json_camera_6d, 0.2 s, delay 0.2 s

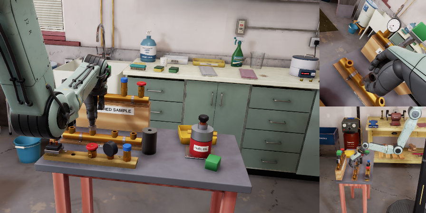R -266 45 1085, -5 94 34, -21 -34 92, 36, tips 20 29 148, 31 84 150, 8 84 149, -13 49 79. Base. Camera 530, 5 -94 -34
{"arm": {"position": [-0.266, 0.045, 1.085], "rotation": [-0.977, 0.029, -0.210, -0.207, -0.343, 0.916], "gripper": 0.036, "thumb": [0.020, 0.029, 0.148], "index": [0.031, 0.084, 0.150], "middle": [0.008, 0.084, 0.149], "ring": [-0.013, 0.049, 0.079]}, "base": [0.000, 0.000, 0.000]}

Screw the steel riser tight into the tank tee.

{"arm": {"position": [-0.266, 0.045, 1.085], "rotation": [-0.977, 0.029, -0.210, -0.207, -0.343, 0.916], "gripper": 0.028, "thumb": [0.020, 0.033, 0.148], "index": [0.031, 0.079, 0.150], "middle": [0.008, 0.080, 0.149], "ring": [-0.013, 0.049, 0.079]}, "base": [0.000, 0.000, 0.000]}
